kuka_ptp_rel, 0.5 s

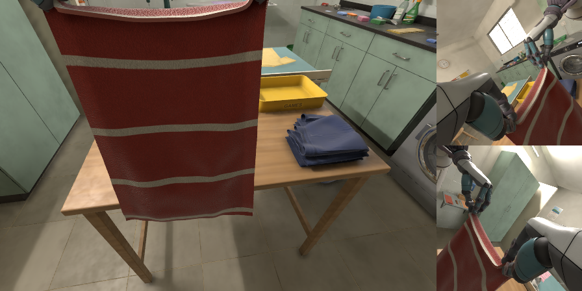R joints 148 65 -68 128 98 -63 30, 572 -117 453, 26 26 -93, 67 65 37, 0, tips 21 47 154, 31 63 155, 4 59 153. L joints 134 63 -52 128 96 -69 28, 571 123 451, 26 -26 -93, -65 66 -37, 0, tips 18 -44 153, 30 -61 155, 7 -63 155. Torso joints 289. Base. Head -10 42. Camera 261 -14 464, 73 -13 -67, -17 -99 0

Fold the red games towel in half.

R: PTP_REL {A1 -0.19, A2 -0.14, A3 -0.16, A4 -0.24, A5 -0.12, A6 0.09, A7 -0.15}
L: PTP_REL {A1 -0.20, A2 -0.07, A3 -0.14, A4 -0.24, A5 -0.09, A6 0.10, A7 -0.22}
